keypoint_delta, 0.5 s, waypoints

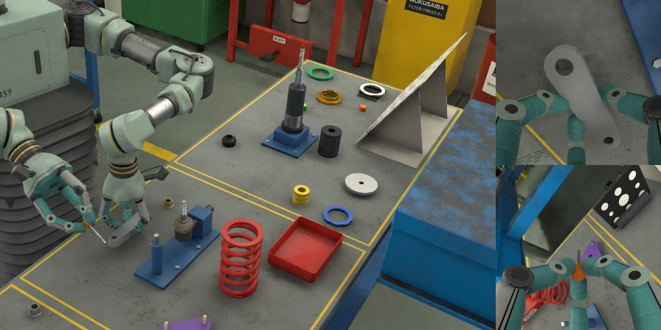R -237 752 865, 72 44 -53, -48 88 7, 8, tips 0 -12 146, 11 6 146, -11 6 146. L -205 944 1083, 0 100 0, 86 0 -51, 26, tips 0 30 147, 13 -10 143, -12 -10 143. Base. Camera 995, 4 57 82, 100 -7 0

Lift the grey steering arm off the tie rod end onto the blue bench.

R500500500495506501503492500t500509496i481493489m520491487 L499534501487499506513499491t500476489i503514498m497513498 B500500500
